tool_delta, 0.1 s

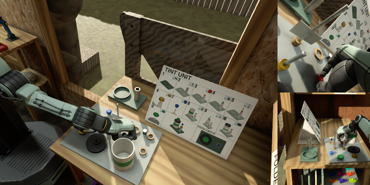R -16 740 434, 26 94 -23, 81 -9 58, 4, tips 19 38 148, 21 70 150, 8 52 86, -13 48 76. Camera 770, 4 70 71, 100 -5 0

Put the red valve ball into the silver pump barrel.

R500500500500500500496t501504499i501495498m500500497r500500497
